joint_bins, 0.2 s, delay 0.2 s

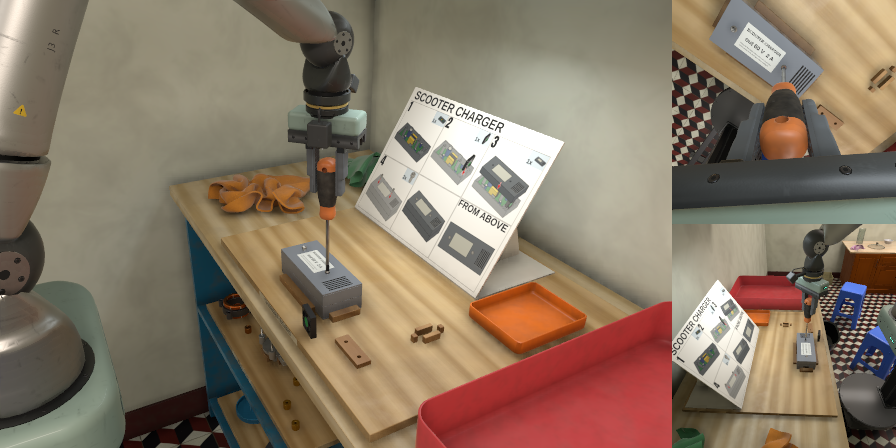R joints -22 20 -9 105 4 54 148, 505 124 1028, 0 0 -100, 69 -72 0, 32. Torso joints 535. Camera 119 -633 1391, 42 79 -45, 88 -47 1

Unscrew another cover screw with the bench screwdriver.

140 128 143 128 121 128 49 51 128
